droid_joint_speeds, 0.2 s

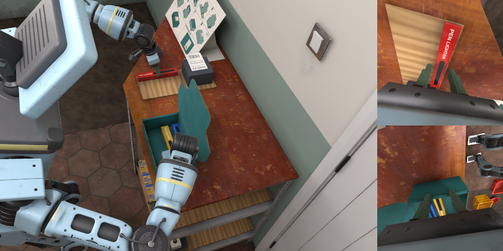R joints 93 35 -71 98 81 -84 -31, 511 -116 86, 0 27 -96, -100 -1 0, 45. L joints 118 57 -112 86 85 -58 30, 586 404 55, 25 0 -97, 3 100 1, 41. Torso joints 422. Base. Camera 286 -687 1120, 25 56 -79, 94 -32 8

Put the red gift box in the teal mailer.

[0.00, 0.00, 0.00, -0.01, 0.00, 0.00, -0.01, 0.59, -0.08, -0.10, -0.16, -0.12, 0.01, 0.23, 0.01, 0.62, 0.000, 0.000, 0.000, 0.00]
